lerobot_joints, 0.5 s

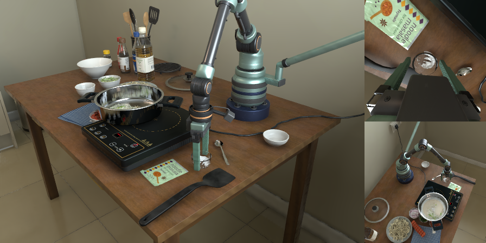R joints -20 39 104 38 80, 398 143 23, 0 0 -100, -87 -49 0, 78. Camera 948 721 556, -57 -69 -45, -76 65 -3
{"j1.pos": -19.7, "j2.pos": 39.0, "j3.pos": 103.5, "j4.pos": 37.6, "j5.pos": 80.2, "grip.pos": 97}

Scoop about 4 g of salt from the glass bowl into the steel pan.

{"j1.pos": -19.7, "j2.pos": 39.0, "j3.pos": 103.5, "j4.pos": 37.6, "j5.pos": 80.2, "grip.pos": 68}
